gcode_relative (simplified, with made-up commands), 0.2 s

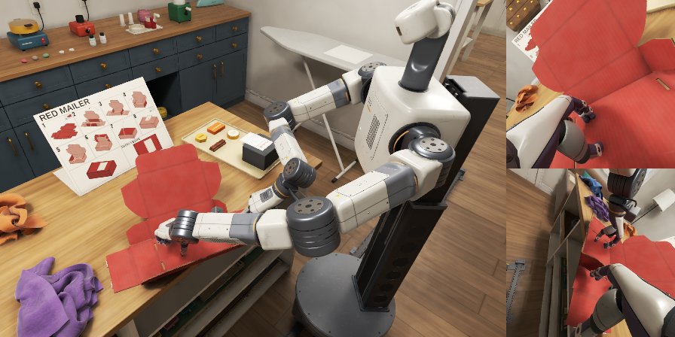R 438 138 873, -1 -11 -99, 97 23 -3, 96, tips 15 -12 123, 24 105 124, 7 107 125, -10 40 66, -21 39 59. L 688 204 838, 1 0 -100, -63 78 -1, 44, tips 15 -17 124, 24 -76 126, 6 -76 125, -10 -40 66, -22 -39 59. Base. Camera 512 856 1683, -4 -77 -63, -100 1 5

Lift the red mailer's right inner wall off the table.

T1 G91 G1 X-28.3 Y-11.3 Z3.5 A2.7 B-6.8 C1.1 S96.0
T2 G91 G1 X0.0 Y0.0 Z0.0 A0.0 B0.0 C0.0 S51.2
T2 M100 (index) 0.1 -0.4 -1.2
